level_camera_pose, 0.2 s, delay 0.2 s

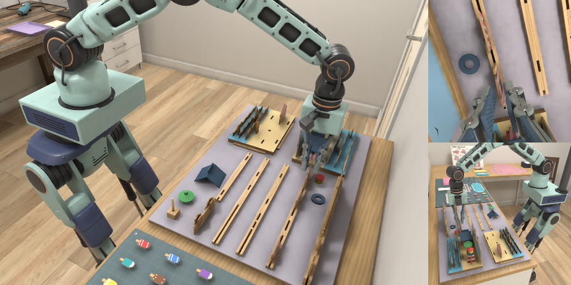R 258 573 672, -1 100 0, -89 -1 46, 16. Base. Camera 662, 0 60 80, 100 -1 0
R565643418499600500411499546016 B500500500

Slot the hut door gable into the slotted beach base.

R565645418500600500411500546016
